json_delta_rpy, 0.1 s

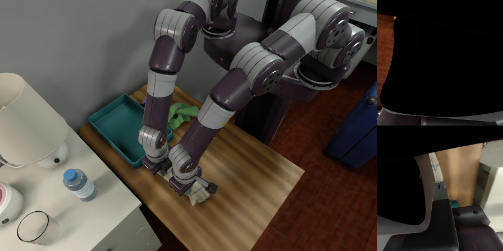R 521 -42 55, -1 0 -100, 100 1 -1, 2. L 513 67 53, 0 0 -100, -100 0 0, 3. Base. Camera 706 275 790, -43 -42 -80, -68 73 -2

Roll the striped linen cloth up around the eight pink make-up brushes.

{"right": {"position": {"x": 2.5, "y": -0.2, "z": -4.3}, "grip": 0.03}, "left": {"position": {"x": 1.4, "y": 0.1, "z": -3.4}}}
